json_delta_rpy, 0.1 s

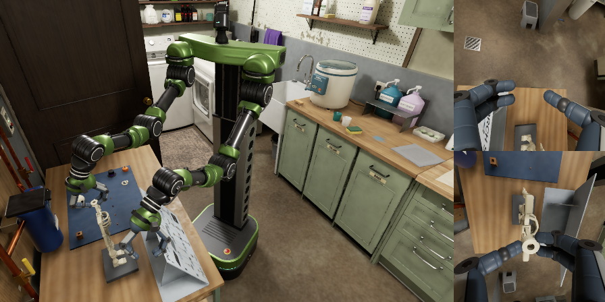R 787 -70 363, -14 5 -99, -93 34 15, 15, tips 0 -16 129, 12 16 131, -12 16 131. L 843 252 366, 44 29 -85, 82 -52 24, 40, tips 0 29 129, 12 -28 131, -12 -28 130. Base. Camera 1125 692 1069, -71 -43 -55, -52 85 2

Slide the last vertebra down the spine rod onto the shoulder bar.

{"right": {"position": {"x": -0.7, "y": 0.6, "z": -2.3}, "grip": 0.00}}
